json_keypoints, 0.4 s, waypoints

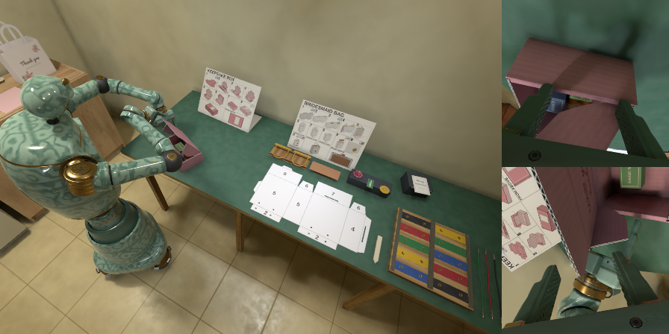R 472 57 251, 63 35 -69, -73 0 -68, 58. L 529 117 90, 0 -54 -84, 100 1 -1, 70. Base. Camera 206 -1000 1109, 41 47 -78, 78 -63 3
{"right": {"points": [395.9, 14.8, 334.1, 500.8, 57.1, 278.0, 443.2, 56.7, 224.8]}, "left": {"points": [529.0, 181.5, 191.0, 574.1, 117.6, 89.5, 484.1, 116.4, 90.1]}, "base": [0.0, 0.0, 0.000]}

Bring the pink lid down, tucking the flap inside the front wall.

{"right": {"points": [391.9, 21.2, 306.4, 485.6, 63.6, 242.0, 461.7, 63.5, 216.6]}, "left": {"points": [529.2, 181.1, 173.2, 574.5, 117.2, 71.8, 484.4, 116.0, 72.4]}, "base": [-0.1, 0.0, 0.000]}
